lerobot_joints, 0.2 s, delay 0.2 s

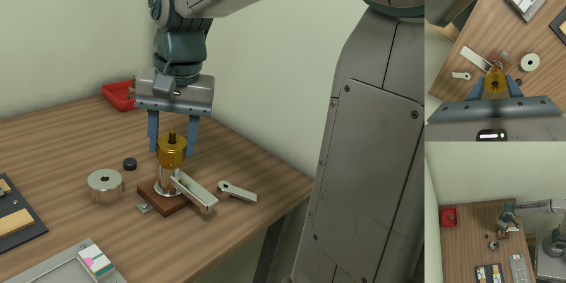R joints 2 1 2 117 0 62 -151, 431 -1 110, 1 0 -100, 49 87 0, 48. Torso joints 393. Camera -28 205 452, 72 -44 -54, -45 -88 12
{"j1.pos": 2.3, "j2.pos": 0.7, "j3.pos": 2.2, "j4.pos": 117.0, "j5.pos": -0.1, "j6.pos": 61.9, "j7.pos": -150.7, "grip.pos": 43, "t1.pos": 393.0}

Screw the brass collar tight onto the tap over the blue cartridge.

{"j1.pos": 2.2, "j2.pos": 0.8, "j3.pos": 1.9, "j4.pos": 117.0, "j5.pos": 0.3, "j6.pos": 61.9, "j7.pos": -127.6, "grip.pos": 34, "t1.pos": 393.0}
